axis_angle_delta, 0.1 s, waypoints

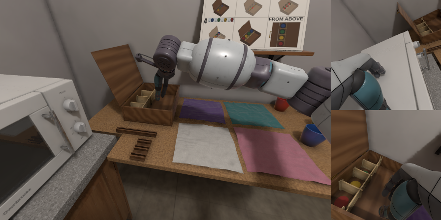R 840 -107 1050, 9 17 -98, 92 -39 2, 24, tips 21 35 153, 30 80 155, 5 80 154. L 495 428 1213, 0 0 -100, -100 0 0, 119, tips 21 14 152, 30 -130 154, 6 -130 154. Base. Head -12 31. Camera 247 -18 1329, 84 -17 -52, -20 -98 0

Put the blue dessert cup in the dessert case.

right position: -5.5 -7.8 0.1; rotation: 0.51 0.86 -0.03 0.6; gripper: 2.4; thumb: 0.0 0.0 0.0; index: 0.0 0.0 0.0; middle: 0.0 0.0 0.0
left position: 0.0 0.0 0.0; rotation: 0.95 0.32 0.07 0.1
base: 0.1 0.0 0.0
head: 0.6 0.8
